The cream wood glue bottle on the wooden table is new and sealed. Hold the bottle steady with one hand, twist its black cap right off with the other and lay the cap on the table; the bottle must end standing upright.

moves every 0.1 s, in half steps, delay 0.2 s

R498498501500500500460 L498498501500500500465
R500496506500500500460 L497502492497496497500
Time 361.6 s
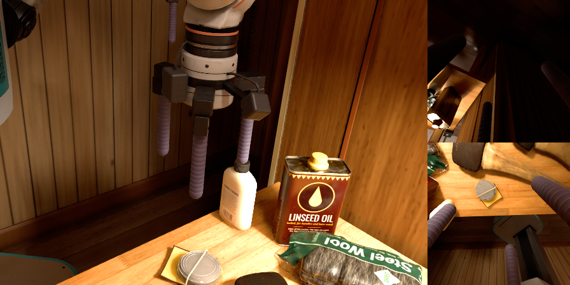C527 R501575376500600500493500400116e407481386 L496564509500600500507500600116e420493572

R503496516500500500460 L498508482492490494500
R508494529500500500460 L500516468486484490500
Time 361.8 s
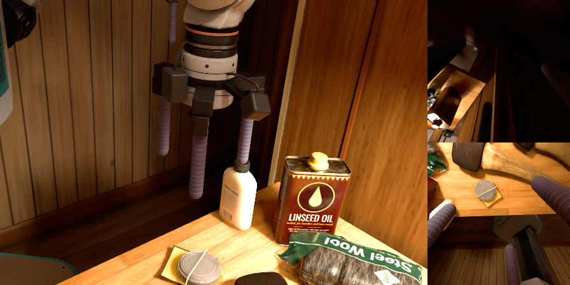C527 R501575377500600500493500400112e408481387 L496564508501600499505501600116e420493572

R514492542500500500461 L503524454480478486500
R518490551 L503532442473470484500e500512517
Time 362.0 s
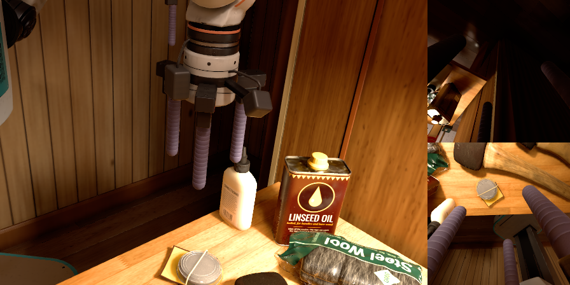C527 R502575380500600500493500400073e408481388 L496566505504600494499506600111e419493573

R519490557 L504538431468466481500e505522528
R519490555 L505540428464464483500e507522525
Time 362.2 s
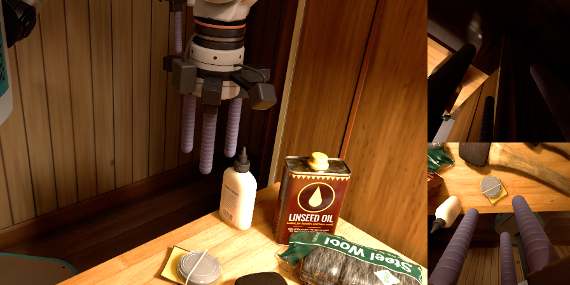C527 R504574385499600500493500400050e410482391 L497570499511598486489515598081e418494575

R517492556 L505538428463466485500e505514515
R518494551 L504536433461468486500
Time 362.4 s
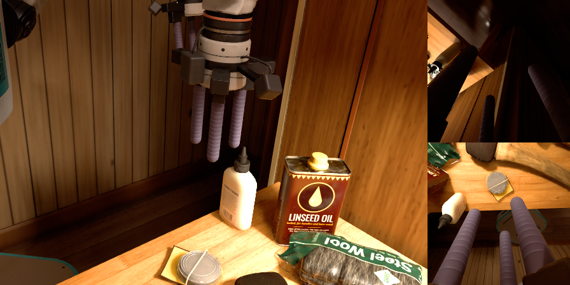C527 R507573392499600500493500400050e412482394 L498574491520595476477528593081e419496577

R516494547 L506534437462472488500
R515494544 L507532440465474491500
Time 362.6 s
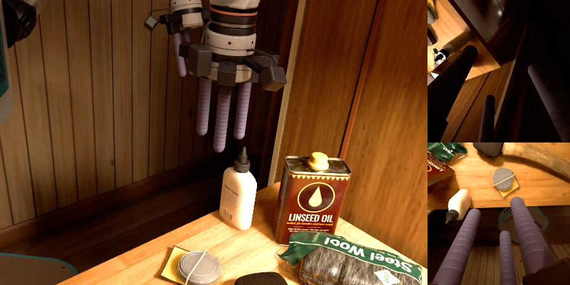C527 R509573397499600500493500400050e414483397 L499579483528590466468542585081e419497578

R514496540 L505528447468476492500
R511498532 L502522457473482495500
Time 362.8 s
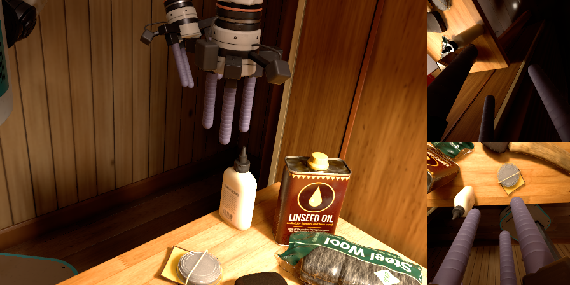C527 R511572402499600500493500400050e415483400 L500582477535584458462554575081e419495576

R507498527 L502520463475486496500e507484466
R507498527 L503520465477486495500e505474447
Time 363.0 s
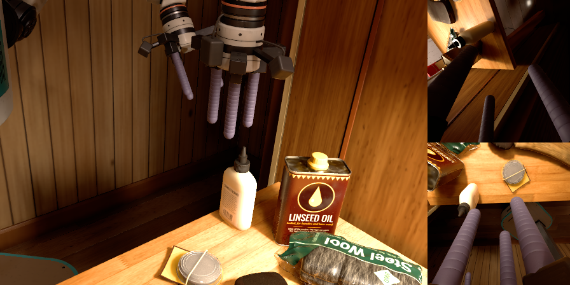C527 R513572406499600500493500400050e417484402 L500585472540578452457562566081e419493572

R509498526 L501520466478486497500e497458418
R508500525 L502518468478488499500
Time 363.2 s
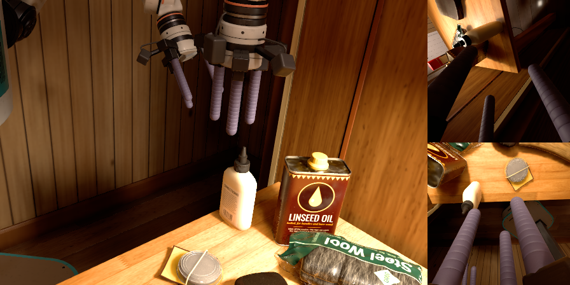C527 R514572409499600500493500400050e418485403 L501588468544573448455568558081e419490567

R506500523 L502516470478490499500e497462393
R506500523 L505516471478490497500e505476403
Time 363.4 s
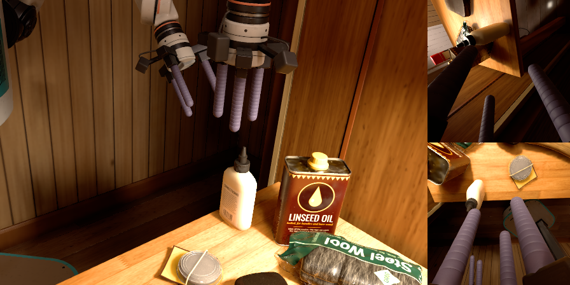C527 R515572412499600500493500400050e419485405 L501590465546569444452572550081e418484556

R507500525 L505516473478488497500e515494421
R510502530499500498500 L506520468474486498500e533510442
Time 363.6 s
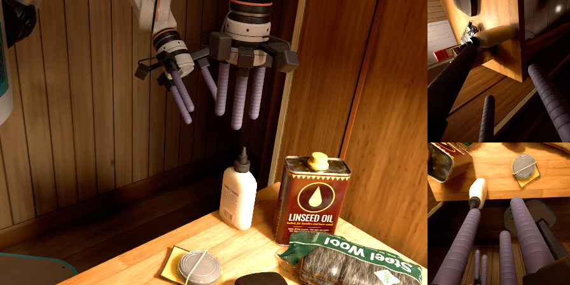C527 R516572415499600500493500400050e420486406 L502592461549564441451576542081e418481545

R514506540 L510528456464486500500e563534468
R517510549 L515536451458484500500e586556479
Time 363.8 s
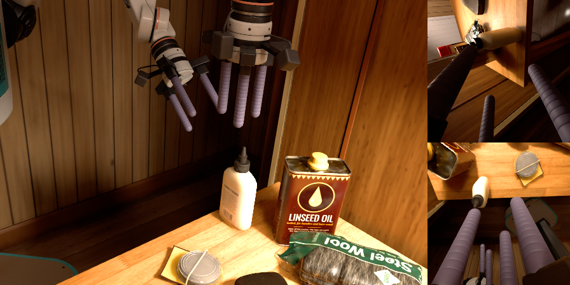C527 R517573418500600500493500400050e421486408 L502594458552558438450580532081e420481538

R518520551 L516540454458484500500e590568486
R516528547 L514536461460486499500
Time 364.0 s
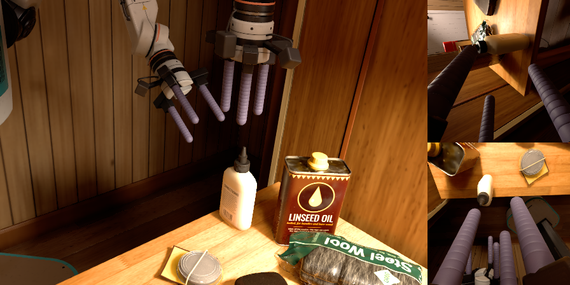C527 R519574423500600499493500400050e423488411 L504599452556548432448584516081e429487535

R510530535 L510528467466492499500
R505530520 L509522476472494499500
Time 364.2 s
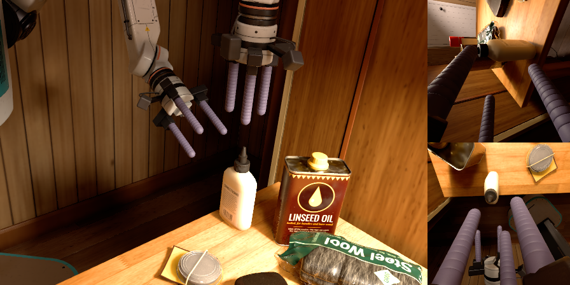C527 R521577428500600499493499400050e426490414 L506603448560538429447585501081e438494534

R501522508 L507516485481496500500
R499516503 L502510489487498500500
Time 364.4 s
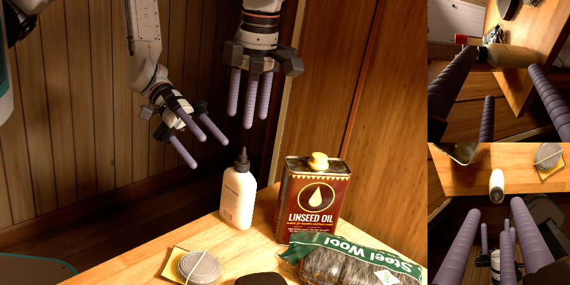C527 R522581431500600499493499400050e427492415 L508606445562530427447584490081e445501535

R497506499 L500502494
hold
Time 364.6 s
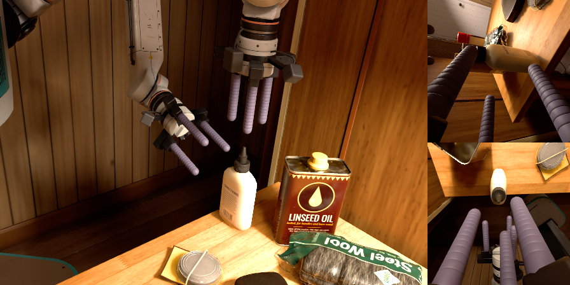C527 R522583431500600499493499400050e428492415 L508607444562527426447584486081e448505536

hold
hold
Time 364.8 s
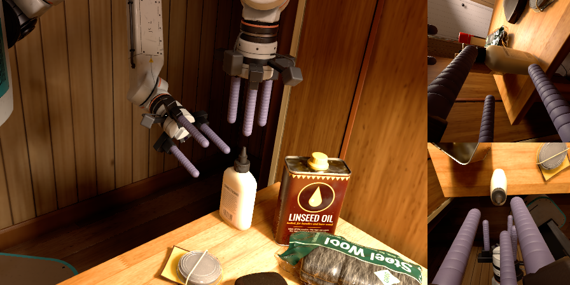C527 R522583431500600500493500400050e428492415 L508607444562526426447584485081e448505536

hold
hold
R496498499 L497498499
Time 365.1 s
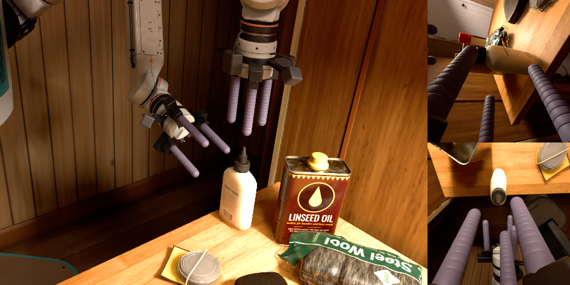C527 R522583431500600500493500400050e428492415 L508607444562526426447584485081e448506536

L497496499
hold
hold
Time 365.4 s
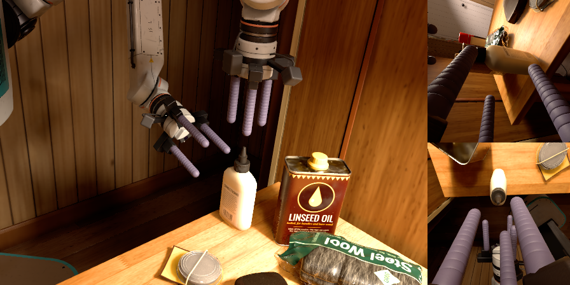C527 R522583431500600500493500400050e428492415 L508607444562526426447584485081e448505536

hold
R498510501 L506510492
R498522501500502500500 L512524481500502500500
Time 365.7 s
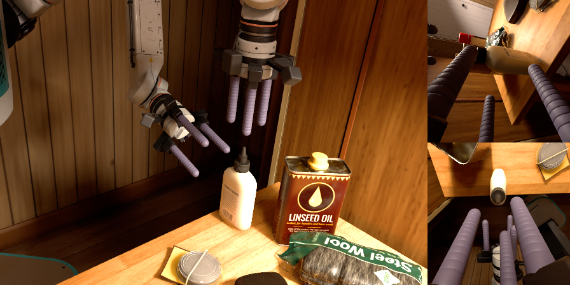C527 R522583431500600500493500400050e428492415 L508607444562526426447584485081e448505536

R499538498 L522536471500504500500
R499546498500502500500e517516511 L530540464500504500500e534548469
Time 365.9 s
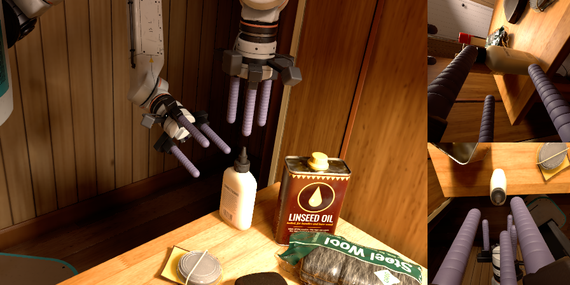C527 R522585431500600500493500400050e428493415 L509609443562526426447584485081e450508534

R499548498500504500500e516518522 L533540459500504500500e532550464
R498546501e516518522 L532536457e528548465
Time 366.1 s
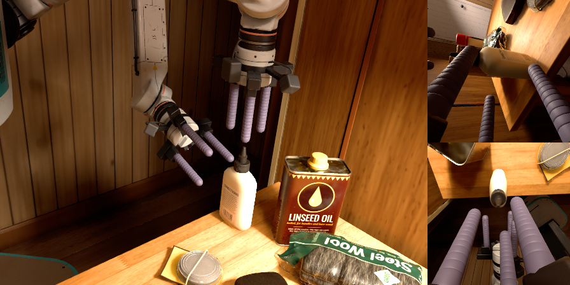C527 R522589431500600500492500400050e430494416 L512613439561526425447584486081e453513531

R498542501502502499500e515518518 L531526460500502500500e521542468
R498536501502502499500e514518516 L527518463
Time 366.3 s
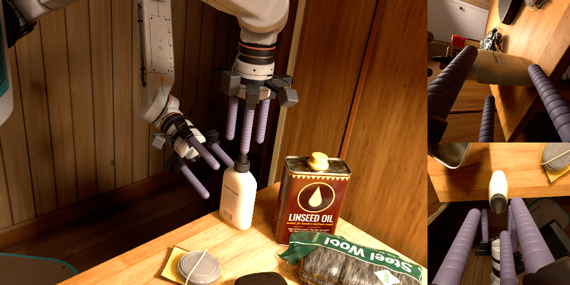C527 R522595431500600500491500400050e431495418 L516618434560526424447584487081e456518527

R497528499 L523512469
R498522501 L519508475
